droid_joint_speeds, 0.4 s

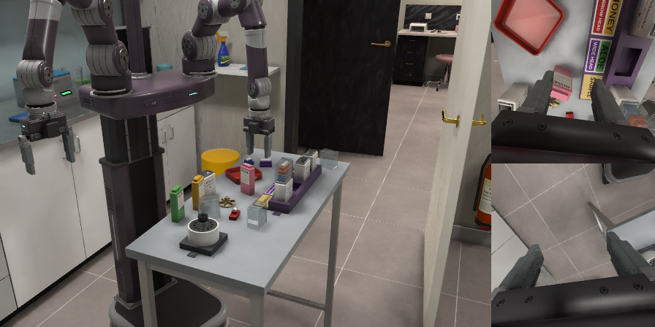R joints 59 20 25 105 0 30 -59, 246 -496 263, 0 0 -100, 0 100 0, 94. L joints -7 38 26 110 -1 6 -70, 380 150 142, 1 0 -100, 98 21 1, 56. Torso joints 903. Base. Camera 1335 -962 696, -62 68 -38, 74 67 -1

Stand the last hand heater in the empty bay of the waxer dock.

[0.00, 0.00, 0.00, 0.00, 0.00, 0.00, 0.00, 0.00, -0.73, -0.22, 0.31, 0.08, 0.33, -0.17, 0.27, 0.40, 0.000, 0.000, 0.000, 0.000]
